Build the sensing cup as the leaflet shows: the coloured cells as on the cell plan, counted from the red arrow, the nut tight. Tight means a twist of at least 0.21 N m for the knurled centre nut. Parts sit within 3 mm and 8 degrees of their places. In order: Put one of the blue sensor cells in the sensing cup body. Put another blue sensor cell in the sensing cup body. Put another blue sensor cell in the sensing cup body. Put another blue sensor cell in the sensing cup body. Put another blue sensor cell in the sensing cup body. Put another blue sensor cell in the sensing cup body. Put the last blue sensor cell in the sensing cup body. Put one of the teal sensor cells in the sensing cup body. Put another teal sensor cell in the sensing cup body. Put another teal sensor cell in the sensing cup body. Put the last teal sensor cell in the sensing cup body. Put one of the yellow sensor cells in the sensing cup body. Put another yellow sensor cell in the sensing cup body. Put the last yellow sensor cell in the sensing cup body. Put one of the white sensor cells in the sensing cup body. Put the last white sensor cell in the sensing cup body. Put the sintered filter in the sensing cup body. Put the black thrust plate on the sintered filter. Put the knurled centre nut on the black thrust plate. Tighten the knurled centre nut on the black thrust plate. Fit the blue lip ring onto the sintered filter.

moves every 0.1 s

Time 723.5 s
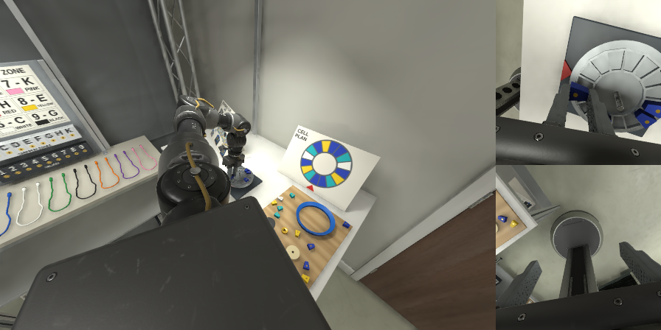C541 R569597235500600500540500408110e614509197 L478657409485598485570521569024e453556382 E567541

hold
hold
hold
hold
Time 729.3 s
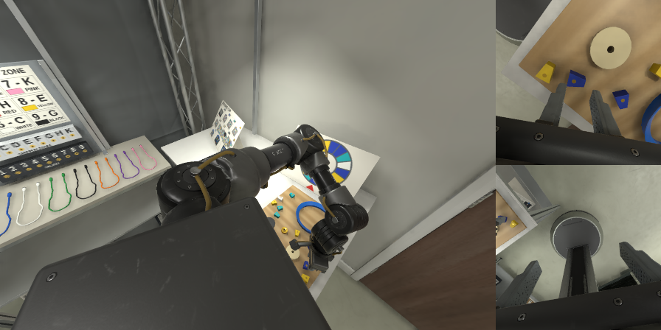C541 R569597235500600500540500408110e614509197 L559667308501600500527500596034e544571360 E567541

L494512497
L498511499500501500500
L500510500
L500506500500500500483
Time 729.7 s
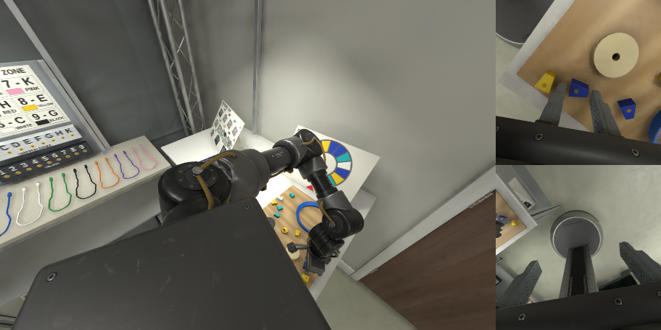C541 R569597235500600500540500408110e614509197 L557672307500600500528500596034e543575359 E567541

L500503500
hold
hold
hold
hold
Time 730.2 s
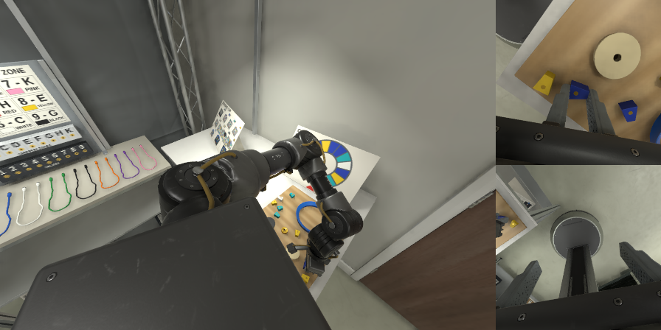C541 R569597235500600500540500408110e614509197 L557673307500600500528500596024e543575359 E567541

L500498500500500500492
L500490500
L499480502
L491472513499501500500
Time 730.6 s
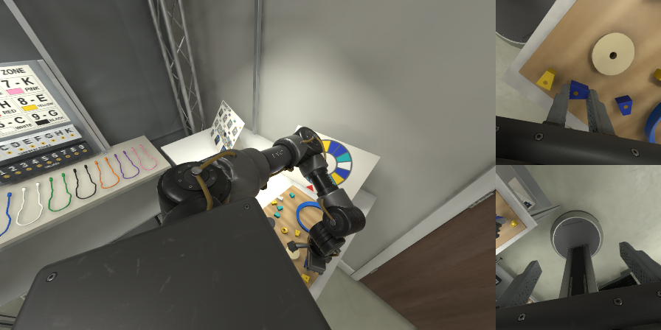C541 R569597235500600500540500408110e614509197 L557669307500600500528500596024e543573359 E567541

L480471527498501501500
L469478542497501501500e452478540
L462488550497501502500e439483543
L459495554497502502500e429488541
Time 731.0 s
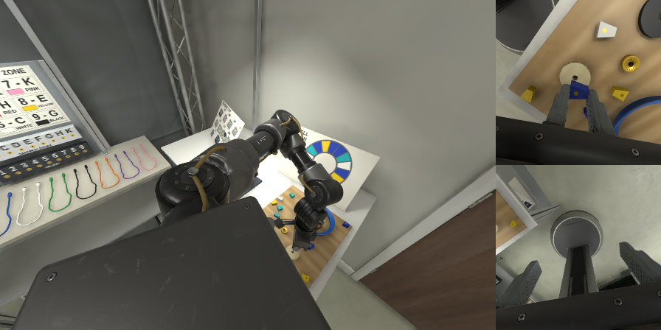C541 R569597235500600500540500408110e614509197 L545661323498600497530504595024e527565373 E567541

L460496555497502501500e423489535
L460496554497502501500
L460495554497502501500
L460496554497502502500
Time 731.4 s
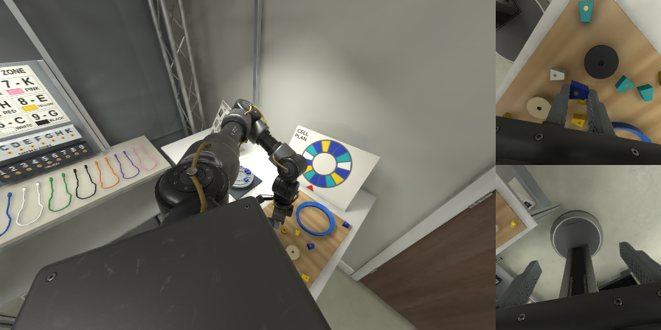C541 R569597235500600500540500408110e614509197 L531659341497600493532508594024e496560384 E567541

L461496554498502502500
L461496554498502501500
L460495554497502501500
L460495554497502501500
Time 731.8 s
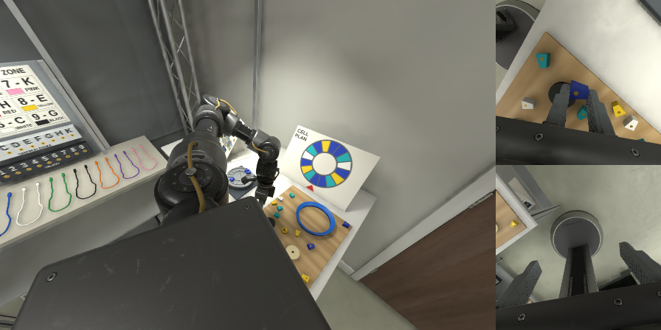C541 R569597235500600500540500408110e614509197 L514657365495599488535513593024e470557385 E567541

L460496554497502501500
L460496554498502502500
L460496555498502502500
L460495555498502502500
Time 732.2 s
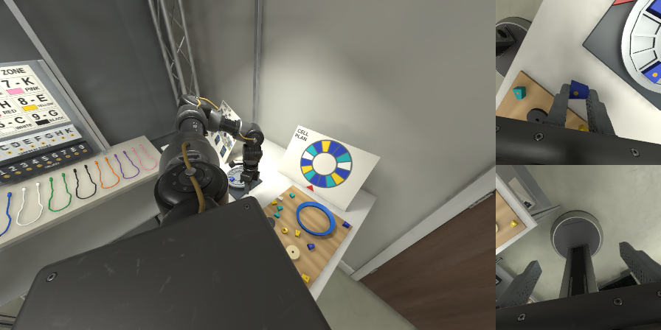C541 R569597235500600500540500408110e614509197 L498656386493599484537517591024e455556382 E567541

L461496553497502501500
L464496549
L469499541498501501500
L480505528
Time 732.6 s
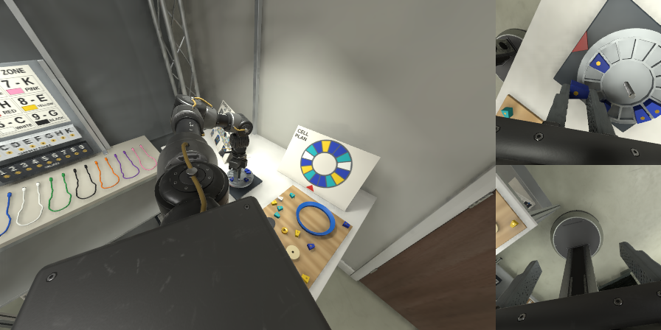C541 R569597235500600500540500408110e614509197 L485655403492598481538521590024e451555381 E567541

L491510515500501501500
L498509505
L499504501
hold
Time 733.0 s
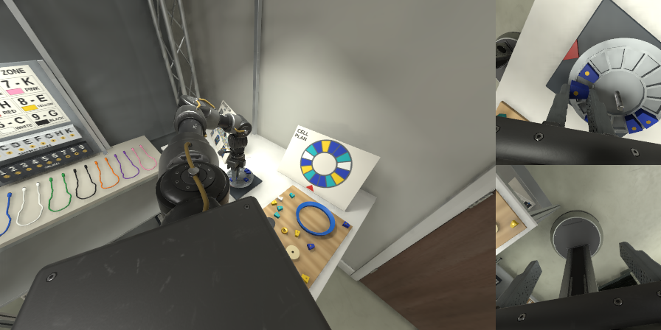C541 R569597235500600500540500408110e614509197 L483657406491598481538521590024e453556382 E567541

hold
hold
L500506500
L500511499
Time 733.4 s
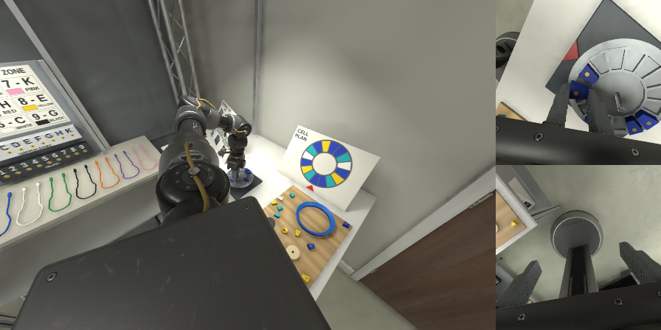C541 R569597235500600500540500408110e614509197 L483659406492598481538521590024e454556382 E567541

L500513499
L501510500
L501505502
L502502504502500499500
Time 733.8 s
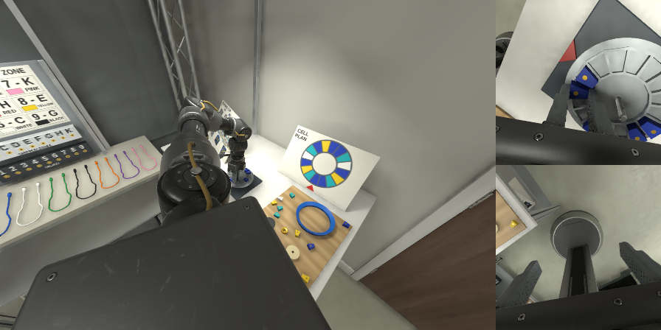C541 R569597235500600500540500408110e614509197 L483662406492598481538521590024e456558383 E567541

L502501504506500497500
L500502501511500495500
L500503500513500493500
L500504499513500494500
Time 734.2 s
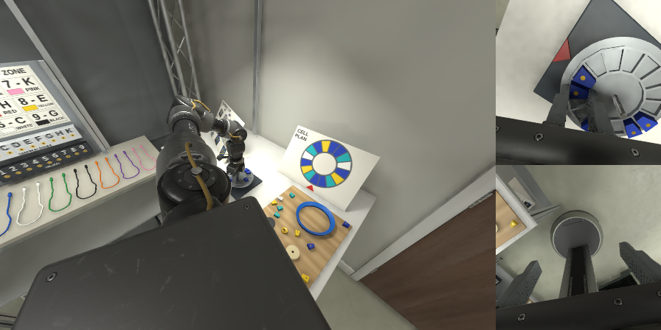C541 R569597235500600500540500408110e614509197 L483663407497600493539508592024e448556381 E567541

L500503499508500496500
hold
hold
hold
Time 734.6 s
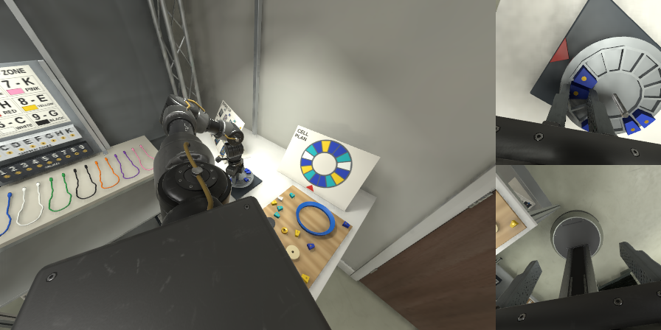C541 R569597235500600500540500408110e614509197 L483663406500600500539500592024e444555379 E567541

hold
L500500500500500500500
hold
hold
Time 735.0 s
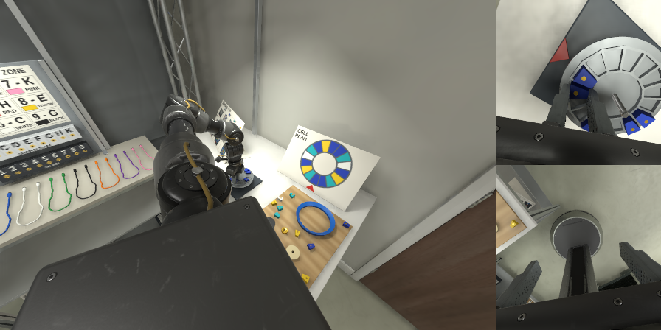C541 R569597235500600500540500408110e614509197 L484663406500600500539500592024e444555379 E567541

hold
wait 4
L500500500500500500510
L500500500500500500506
hold
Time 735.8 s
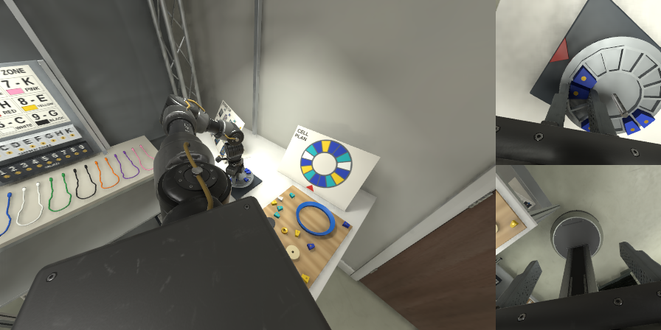C541 R569597235500600500540500408110e614509197 L483663406500600500539500592033e444555379 E567541

hold
L500498499
L501490498
L505483494500502500504
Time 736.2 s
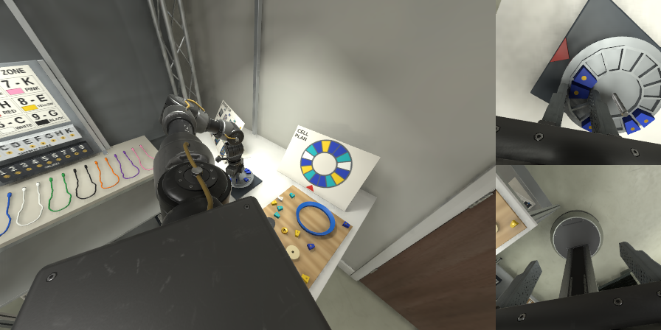C541 R569597235500600500540500408110e614509197 L483662406500600500539500592030e444555379 E567541

L520485480500507499500
L535493465500512500500
L545499455500514500500
L549502453500515500500
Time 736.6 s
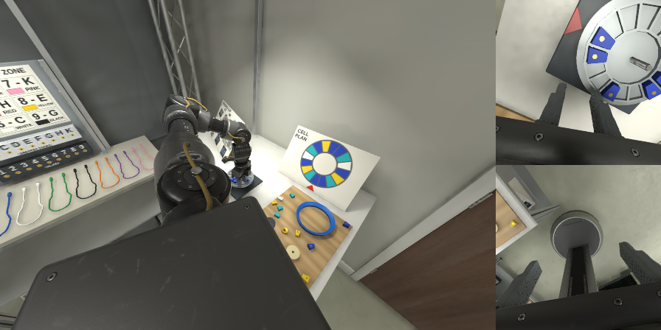C541 R569597235500600500540500408110e614509197 L493658398500600500549500587034e447555380 E567541

L548504452499515500500
L548504451499516500500
L547504451499516500500
L549503451500516500500e556508509
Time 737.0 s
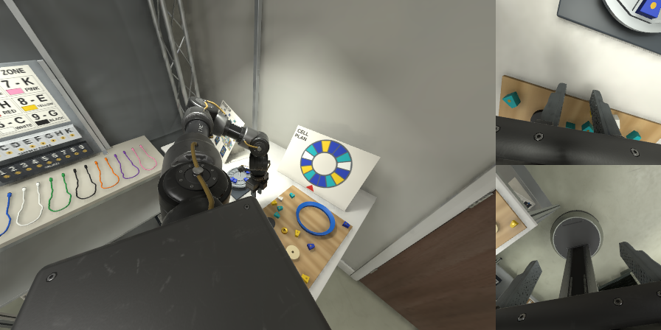C541 R569597235500600500540500408110e614509197 L513660377500600500568500574034e462559384 E567541

L548503451500516500500
L549503452500516500500
L548504451500516500500
L548504452500515500500
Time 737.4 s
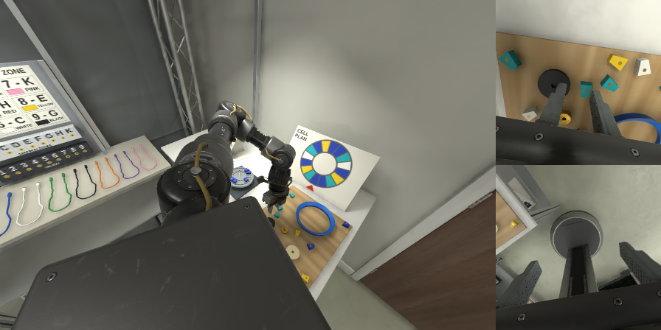C541 R569597235500600500540500408110e614509197 L532661359500600500582500558034e486563385 E567541

L548503451500515500500e570510487
L548503451499516500500e572508480
L549503451500516500500
L547504453500515500500
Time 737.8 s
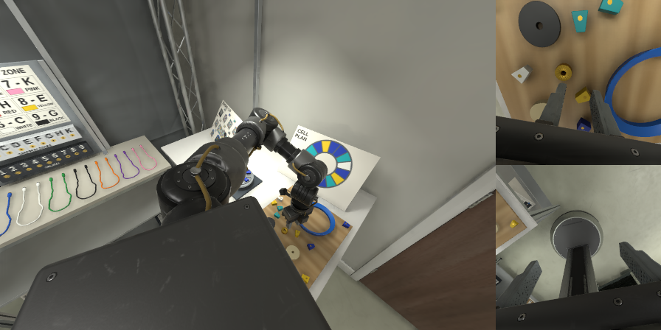C541 R569597235500600500540500408110e614509197 L551663340500600500592500539034e514566379 E567541

L543504456500514500500
L536505463500512500500
L524509476500508499500
L512512488
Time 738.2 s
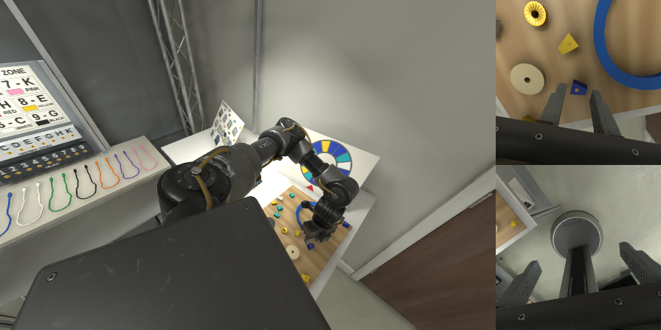C541 R569597235500600500540500408110e614509197 L565664327499600500597501525034e532570369 E567541

L503509497
L500504500
L499500501500500500500
hold
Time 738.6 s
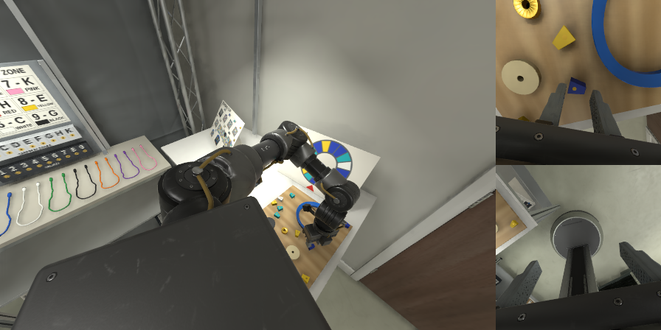C541 R569597235500600500540500408110e614509197 L566667325500600500597500523034e533572368 E567541

hold
L500503499500501500500
L500507498499502500500
L499511498
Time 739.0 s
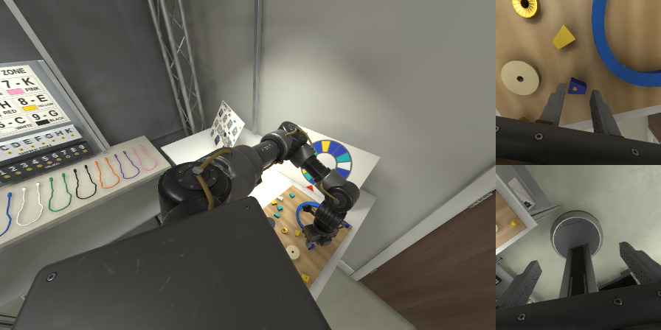C541 R569597235500600500540500408110e614509197 L566668325500600500597500523034e533573368 E567541

L500511499500501500500
L500510499
L500507499500500500483
L500504500
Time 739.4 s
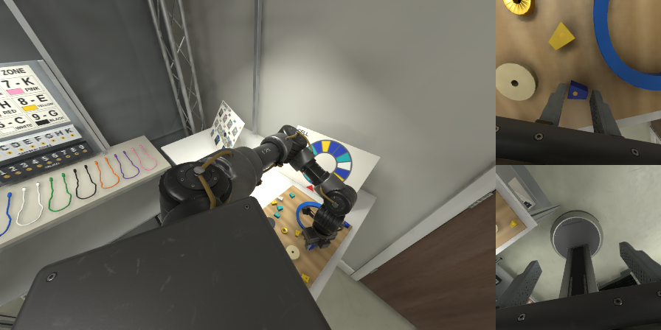C541 R569597235500600500540500408110e614509197 L566672324500600500598500521034e533575367 E567541

L500502500
Le502497500
hold
L499494500
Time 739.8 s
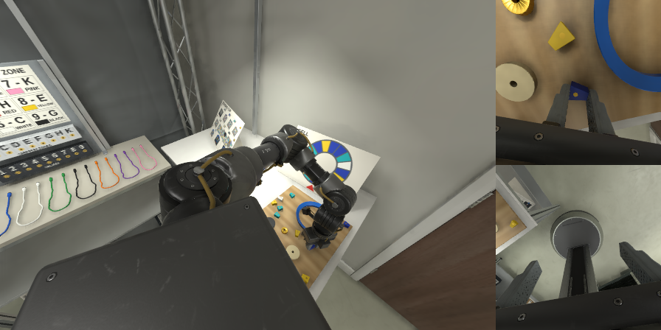C541 R569597235500600500540500408110e614509197 L566672324500600500598500522024e534574367 E567541

L499485500500500500493
L493475508500501500500
L483469519501504501500
L470473533501506502500
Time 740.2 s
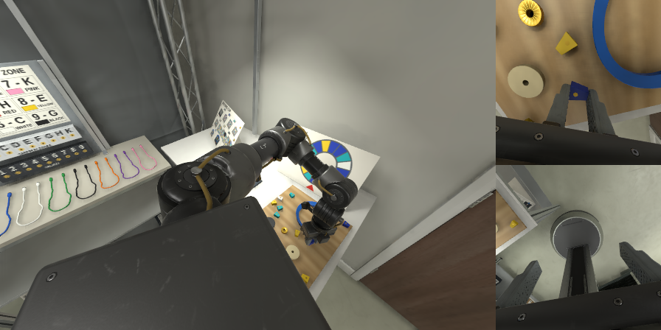C541 R569597235500600500540500408110e614509197 L563664327500600500598500520024e530569370 E567541

L461482544501508503500
L455491550501508503500
L454493552501509503500e444487524
L454494550501509503500e444486520
